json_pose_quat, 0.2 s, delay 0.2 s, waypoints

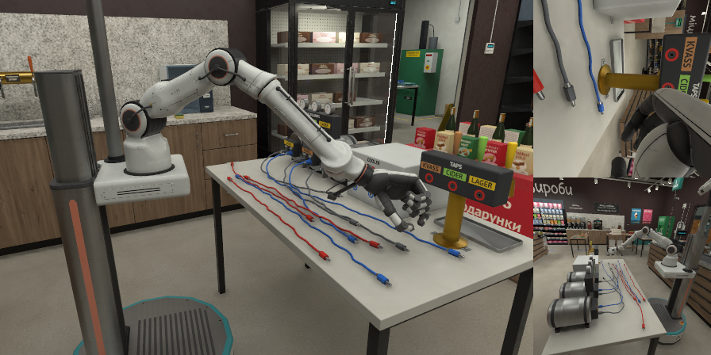R 757 -538 916, 26 -74 -63, 95 32 1, 15, tips 24 41 155, 25 92 157, 9 62 105, -14 57 94, -30 56 85. Base. Camera 108 -1267 1362, 27 91 -32, 96 -29 -1
{"arm": {"position": [0.757, -0.538, 0.916], "rotation": [0.354, 0.527, 0.732, -0.248], "gripper": 0.015, "thumb": [0.024, 0.041, 0.155], "index": [0.025, 0.092, 0.157], "middle": [0.009, 0.062, 0.105], "ring": [-0.014, 0.057, 0.094], "little": [-0.030, 0.056, 0.085]}, "base": [0.000, 0.000, 0.000]}

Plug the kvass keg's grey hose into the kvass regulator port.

{"arm": {"position": [0.775, -0.469, 0.899], "rotation": [0.345, 0.548, 0.717, -0.259], "index": [0.024, 0.092, 0.157], "middle": [0.009, 0.062, 0.106], "little": [-0.030, 0.055, 0.084]}}
